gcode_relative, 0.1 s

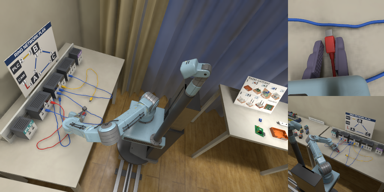R 493 116 14, -9 -81 -58, -99 12 0, 22. Base. Camera 195 689 1105, -8 -63 -77, -96 -15 22

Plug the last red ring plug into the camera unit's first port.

G91 G1 X0.0 Y0.0 Z0.0 A0.0 B0.0 C0.0 S0.9
